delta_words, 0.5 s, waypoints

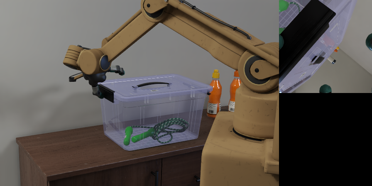R -126 381 1709, 44 50 74, 25 -86 43, 118, tips 0 -71 119, 60 34 120, -60 35 119. Camera 650, 0 25 97, 100 -2 0

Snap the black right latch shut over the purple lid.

R left 5 up 40 near 5 tipnear 2 ccw 3 tipleft 8 close 3t500503501i500500500m500500500
